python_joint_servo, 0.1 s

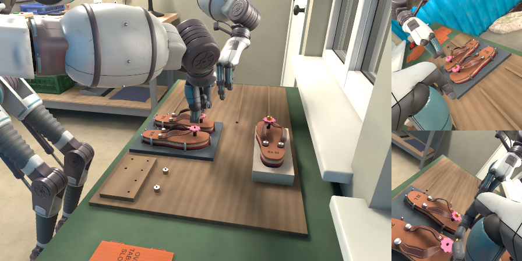R joints 104 52 -85 96 -70 59 126, 712 -174 99, 0 0 -100, 3 100 0, 0, tips 24 43 133, 27 69 136, 9 55 81. L joints 116 38 -102 86 123 -54 -64, 752 67 101, 1 -1 -100, 13 99 -1, 47, tips 21 -12 154, 21 -104 155, 9 -54 93. Torso joints 413. Base. Camera 880 -910 464, -21 86 -47, 97 23 0
right.servo_j([1.822, 0.909, -1.491, 1.669, -1.227, 1.036, 2.193])
right.gripper.move(0.000)
right.move_thumb(0.024, 0.043, 0.133)
right.move_index(0.027, 0.069, 0.136)
right.move_middle(0.009, 0.055, 0.081)
left.servo_j([2.033, 0.662, -1.780, 1.503, 2.140, -0.950, -1.112])
left.gripper.move(0.047)
left.move_thumb(0.021, -0.012, 0.154)
left.move_index(0.021, -0.104, 0.155)
left.move_middle(0.009, -0.054, 0.093)
torso.move(0.413)
base.move(0.000, 0.000, 0.000)

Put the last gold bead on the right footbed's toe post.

right.servo_j([1.818, 0.910, -1.491, 1.671, -1.228, 1.033, 2.191])
right.move_thumb(0.025, 0.046, 0.132)
right.move_index(0.028, 0.066, 0.134)
right.move_middle(0.009, 0.055, 0.082)
left.gripper.move(0.048)
left.move_thumb(0.021, -0.011, 0.154)
left.move_index(0.022, -0.104, 0.155)
